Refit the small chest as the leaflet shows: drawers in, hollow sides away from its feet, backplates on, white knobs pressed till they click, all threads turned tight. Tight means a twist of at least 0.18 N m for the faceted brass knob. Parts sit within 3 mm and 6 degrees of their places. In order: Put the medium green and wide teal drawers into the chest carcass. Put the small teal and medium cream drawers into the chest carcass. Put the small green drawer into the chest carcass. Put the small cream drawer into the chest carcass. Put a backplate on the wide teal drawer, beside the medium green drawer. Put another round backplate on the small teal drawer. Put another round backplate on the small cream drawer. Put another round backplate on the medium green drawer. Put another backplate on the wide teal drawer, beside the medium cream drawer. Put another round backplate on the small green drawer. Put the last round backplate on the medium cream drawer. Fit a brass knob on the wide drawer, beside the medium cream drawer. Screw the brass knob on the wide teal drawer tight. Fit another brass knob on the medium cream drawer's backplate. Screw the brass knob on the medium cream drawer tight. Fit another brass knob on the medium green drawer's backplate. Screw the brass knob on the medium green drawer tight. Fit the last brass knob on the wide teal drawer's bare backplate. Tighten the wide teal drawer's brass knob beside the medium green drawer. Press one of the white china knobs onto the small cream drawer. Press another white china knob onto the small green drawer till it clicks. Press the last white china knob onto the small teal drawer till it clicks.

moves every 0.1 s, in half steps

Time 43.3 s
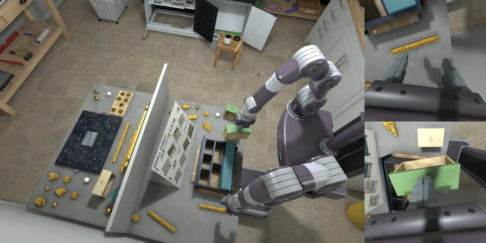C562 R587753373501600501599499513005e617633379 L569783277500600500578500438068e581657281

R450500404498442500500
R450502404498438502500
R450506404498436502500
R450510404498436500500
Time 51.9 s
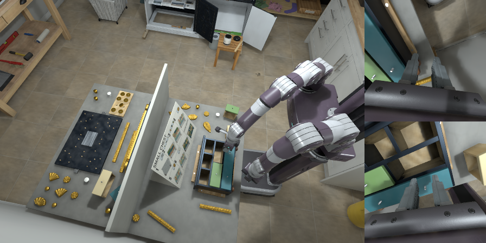C562 R577784362499600500539500592030e618678388 L600783317500600500570500428030e609657319

B474431514
B474431514
B474430514
B475431514
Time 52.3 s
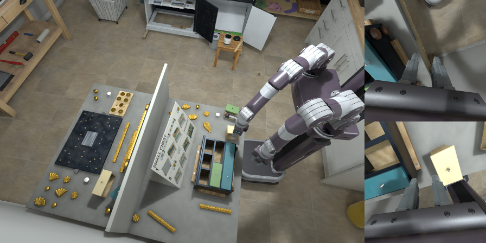C562 R592784385499600500535500594030e632679413 L617783341500600500572500431030e626657343

B475432513
B475434513
B476437513
B478441512
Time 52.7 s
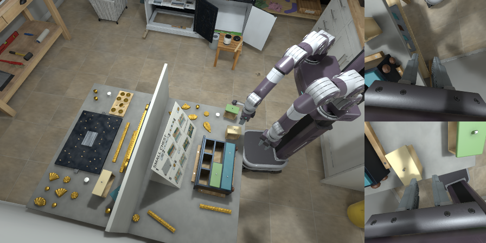C562 R606784407499600500532500595030e644679437 L632783365500600500575500434030e641657367

B480445511
B481450510
B483456509
B485461507
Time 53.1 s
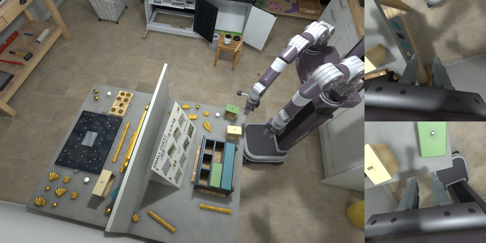C562 R615784424499600500529500596030e653679456 L642783382500600500577500436030e652657386

B488468506
B491475505
B493482504
B496489502
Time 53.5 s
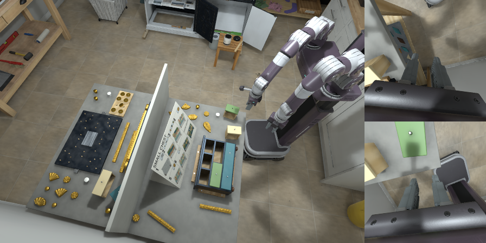C562 R619784433499600500528500596030e657679466 L647783391500600500578500437030e657657396

B499495501
B503496501
B507492502
B513486503
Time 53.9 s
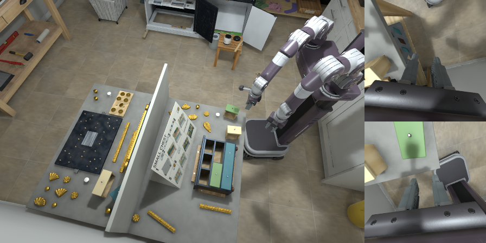C562 R618784434499600500527500596030e656679468 L646784392500600500578500438030e657657398

B518480503
B523474504
B526469506
B530465507
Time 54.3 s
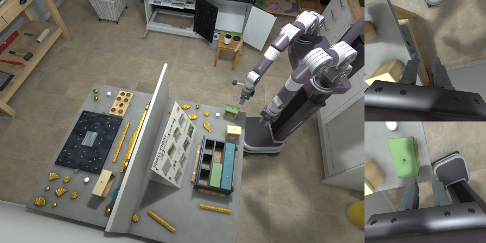C562 R608784444499600500526500597030e647679478 L636783403500600500579500439030e649657408

B534461508
B539457509
B541453509
B544450509
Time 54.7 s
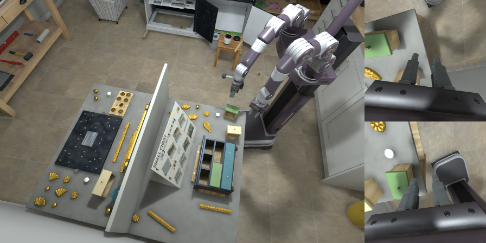C562 R592784459499600500523500597030e631679493 L622783419500600500580500441030e634657423

B546448510
B547446511
B548445511
B549444511
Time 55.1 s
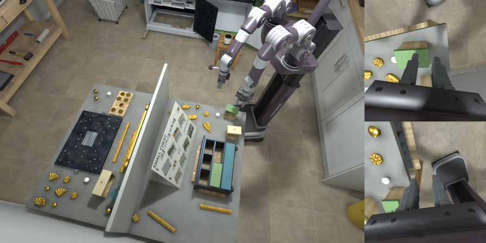C562 R572784478499600500520500598030e611679512 L603783438500600500582500443030e616657443

B550444511
B550444511
B549445510
B547446510
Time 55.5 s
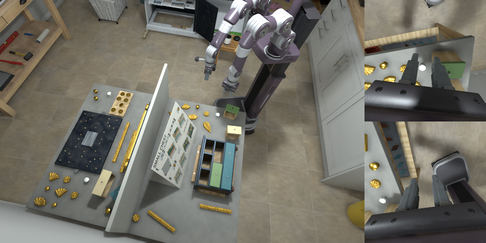C562 R551784496500600500517500599030e589679531 L583783457500600500584500446030e596657462

B545449510
B542452509
B540455509
B536458508
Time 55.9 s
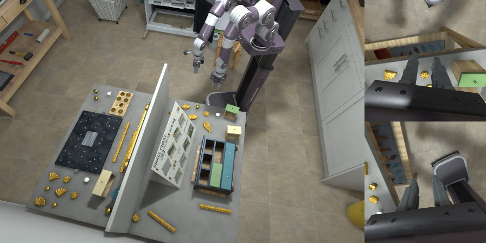C562 R533784511499600500514500599030e569679548 L566783473500600500585500448030e578657479

B533462507
B529467506
B525472506
B520477505
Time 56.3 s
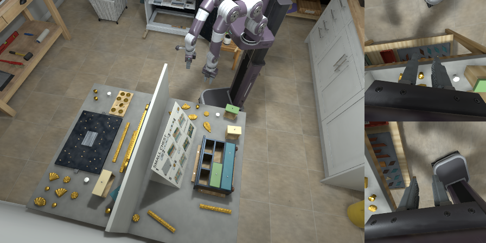C562 R520784521500600500513500599030e555679559 L554783484500600500586500450030e565657490

B515482503
B511487502
B506493501
B504497501
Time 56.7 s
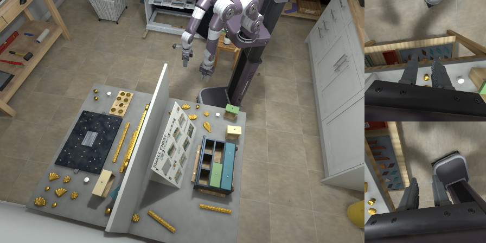C562 R516784524500600500512500599030e549678563 L550783487500600500587500450030e560657494

B507498501
B514495503
B522492504
B530488505
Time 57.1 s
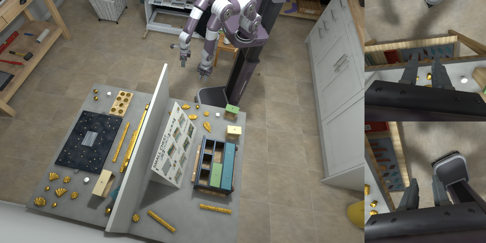C562 R510784524499600500511500599030e544679564 L545783487500600500587500451030e555657495

B538486506
B544483507
B550482508
B555480509
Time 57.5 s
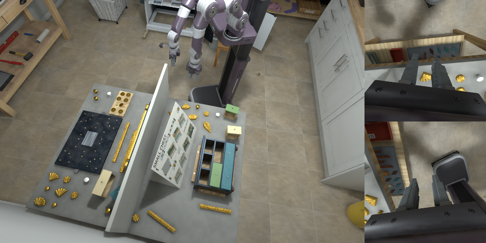C562 R494784526499600500510500600030e525679566 L529783490500600500588500452030e538657498

B559478510
B562477511
B564476511
B565476511
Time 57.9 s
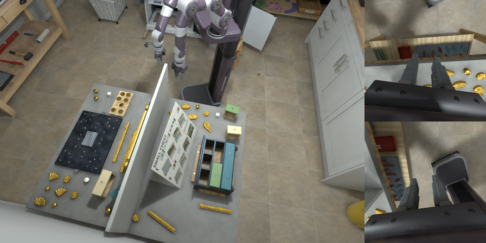C562 R465784527500600500506500600030e499679568 L501783492500600500590500455030e514657500

B566475511
B566476511
B564476510
B562477510
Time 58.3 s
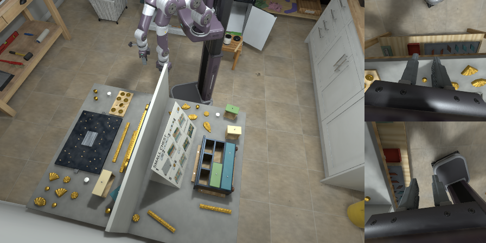C562 R438784528500600500503500600030e470679570 L475783494500600500591500458030e487657502

B558478510
B554480509
B548482508
B542484507
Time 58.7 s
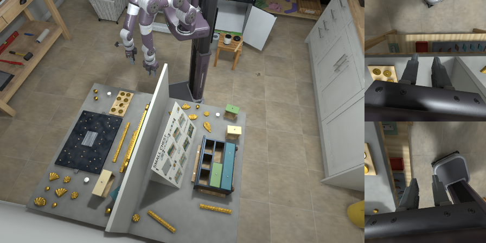C562 R416784527500600500500500600030e447678571 L454783495500600500592500461030e466657503

B536487506
B529489505
B521492503
B513495502
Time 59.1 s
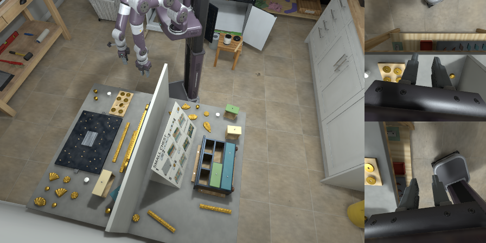C562 R405784527500600500499500600030e434678571 L443784495500600500592500462030e453657504

B506498501
B504498502
B508495504
B515490508
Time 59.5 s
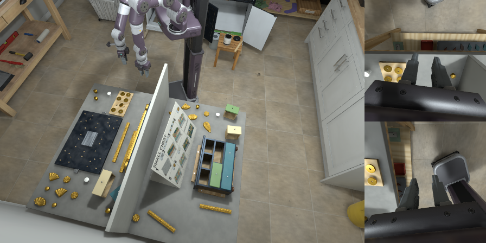C562 R404783527499600500498500600030e431678571 L443783495500600500593500463030e451657504

B523486511
B530482514
B536479517
B541476520
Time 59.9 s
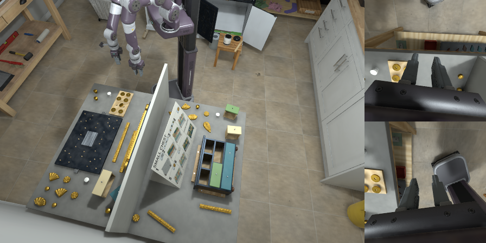C562 R391784526499600500494500600030e418679571 L431783497500600500594500467030e441657506

B545473522
B550470524
B555468526
B558466528
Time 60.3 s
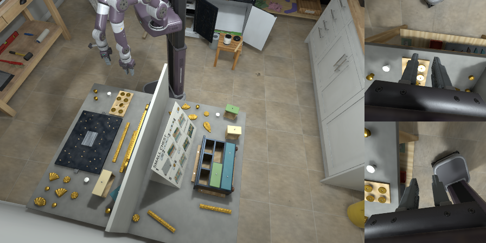C562 R372784524499600500487500599030e396679571 L414783497500600500596500474030e424657507

B560465529
B562464530
B564463530
B565462531
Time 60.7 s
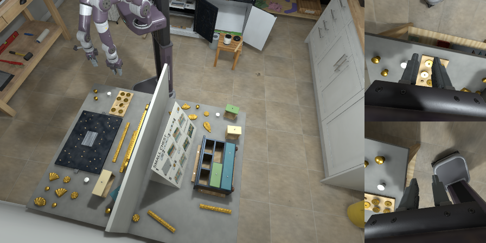C562 R349784520499600500478500598030e370679569 L393783497500600500598500482030e403657507

B564463531
B564463531
B561465529
B559465528
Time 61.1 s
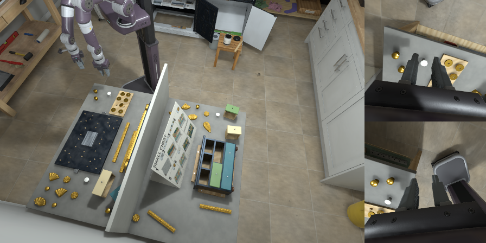C562 R326784513500600500469500595030e342679563 L372783494500600500600500491030e381657505

B555467527
B552469525
B548472523
B543475520
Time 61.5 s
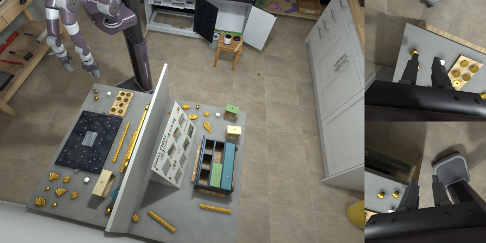C562 R308784507500600500463500593030e320679558 L356783491500600500600500498030e363657502

B538478518
B532482515
B525485513
B518489509
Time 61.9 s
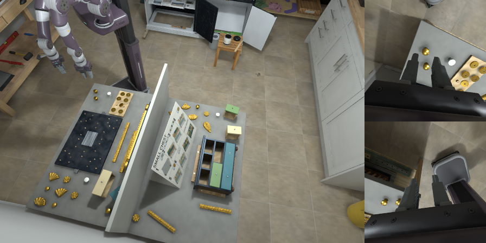C562 R298784502500600500459500591030e307678553 L346783488500600500600500502030e352657500

B512493506
B506497503
B504499502
B507499504
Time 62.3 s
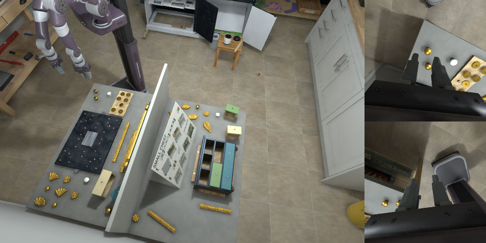C562 R296784500499600500458500591030e303678551 L345783487500600500600500503030e349657499

B513498508
B520497512
B526496515
B532495518
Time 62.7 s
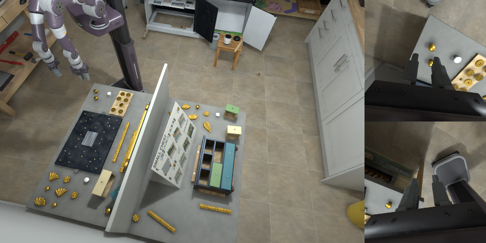C562 R292784493500600499455500589030e298679546 L341783482500600500600500507030e346657494

B538495521
B543495524
B547494527
B551494529
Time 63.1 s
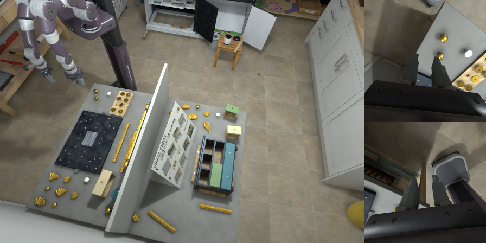C562 R286784481500600500449500586030e288679532 L336783472500600500599500513030e338657484

B555493531
B559493534
B562493536
R500498503 B565493537
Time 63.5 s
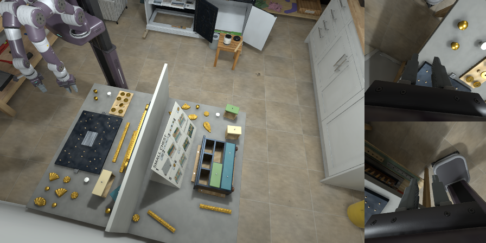C562 R277784457500600499440500580030e275679511 L327783454500600500597500524030e330657469

B567492537
B568492538
B569492539
B569493539
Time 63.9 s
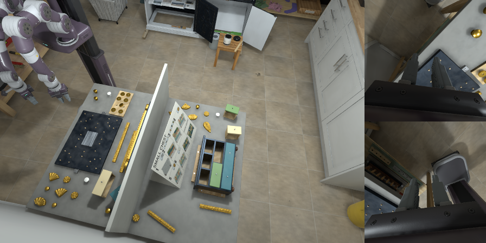C562 R270784432500600500431500573030e262679486 L320783435500600500594500535030e322657450

B568493539
B567492538
B565492538
B563493536
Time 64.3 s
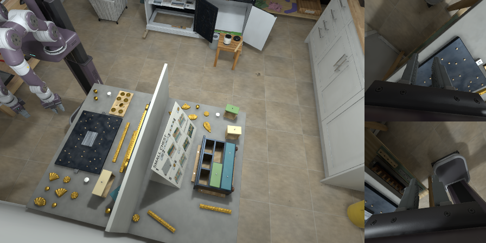C562 R267784408500600500424500565030e253679460 L317783416500600500589500545030e316657430

B561493534
B558493533
B554493531
B550494528
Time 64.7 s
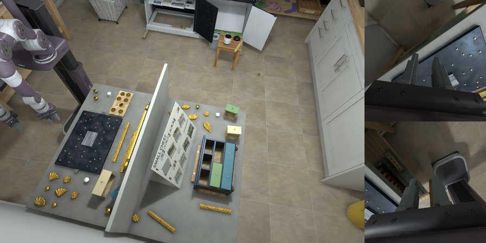C562 R266784386500600500418500557030e247679436 L315784399500600500585500553030e313657413

B546495526
B541495524
B535495520
B529496516
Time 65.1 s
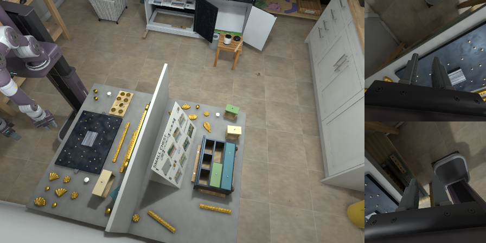C562 R267784371500600500414500552030e244678419 L314784387500600500581500559030e312657401

B523497513
B518498511
B512498507
hold
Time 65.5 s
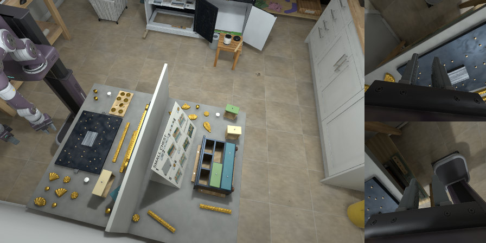C562 R268784365500600500413500549030e244678411 L315784383500600500579500561030e312657395

B504501504
B510503511
B520506521
B530509530
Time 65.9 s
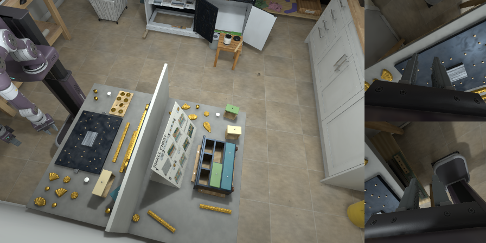C562 R273783362500600499411501546030e246679406 L319783381500600500577500564030e314657392

B538512539
B545514546
B551516553
B556518558
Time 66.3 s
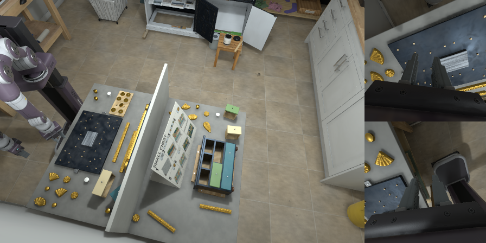C562 R291784343500600499406500533030e258679387 L335783369500600500567500574030e327657381

B560520562
B563522564
B563522565
B563521565
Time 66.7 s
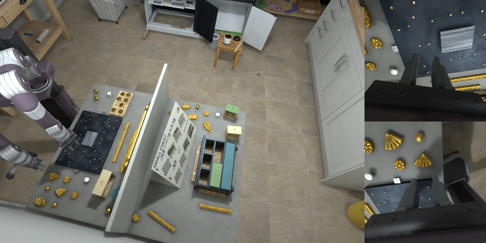C562 R321784324500600500401500515030e279679361 L358784358500600500552500585030e348657369

B560520564
B557519560
B553518555
B547516549
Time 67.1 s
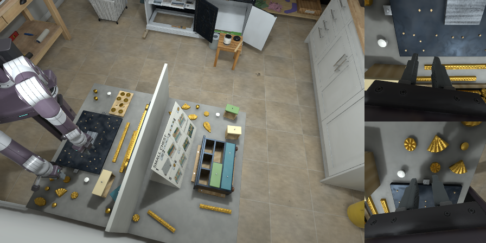C562 R350784313500600500400500498030e303678342 L381783352500600500537500593030e370657362

B540513542
B533510534
B524507524
B515504515
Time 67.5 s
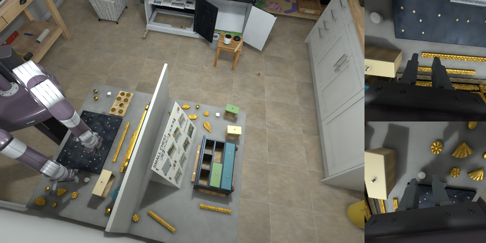C562 R366784309500600500401500489030e318678333 L394784351500600500528500596030e383657359

hold
hold
B500500501
B502501502
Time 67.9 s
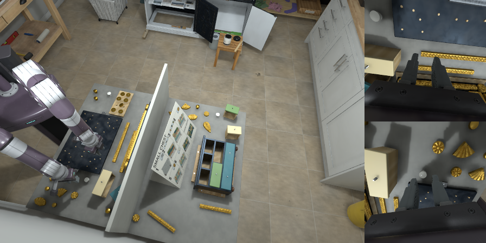C562 R366783310500600499401500488030e320678332 L394783352500600500527500596030e384657359

B504501503
B505501504
B505501506
B506502506
